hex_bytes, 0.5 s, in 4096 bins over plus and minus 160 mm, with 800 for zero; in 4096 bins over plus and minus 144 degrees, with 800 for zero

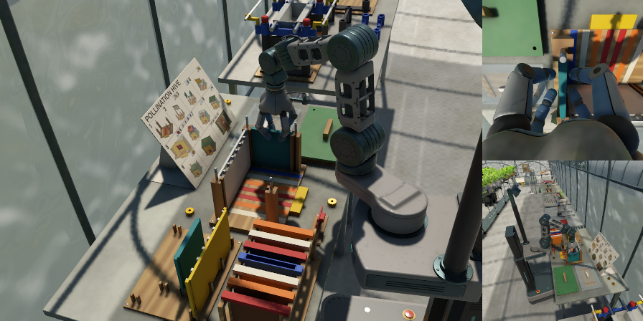R 52 914 1280, 0 100 0, -90 0 -43, 41, tips 0 -30 157, 30 0 158, 0 30 158, -30 0 158. Base. Camera 1061, -4 62 78, 100 7 0

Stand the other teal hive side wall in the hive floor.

9A9A494F37FF7FD880C00800800800800800800800800800800800800800800800
